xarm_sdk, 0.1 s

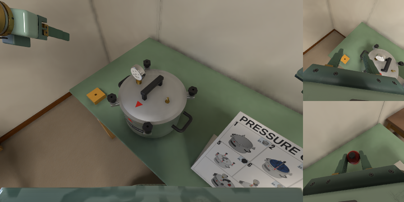R 378 -469 308, 31 -64 -70, -89 -45 1, 35. L 506 274 396, 71 -18 -68, -24 -97 0, 62. Base. Head 0 56. Camera 131 0 620, 56 0 -83, 0 -100 0
right.set_servo_cartesian([377.6, -469.2, 307.7, 178.9, -45.4, -62.6])
right.set_gripper_position(272)
left.set_servo_cartesian([505.5, 273.9, 396.1, 179.8, -46.9, -14.0])
left.set_gripper_position(476)
base.move(0.0, 0.0, 0.0)
head.move(0.0, 56.1)

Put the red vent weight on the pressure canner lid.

right.set_servo_cartesian([415.3, -423.4, 305.3, 179.3, -45.0, -48.9])
right.set_gripper_position(0)
left.set_servo_cartesian([505.4, 274.1, 396.1, 179.7, -46.9, -14.0])
base.move(0.1, -0.1, 0.0)
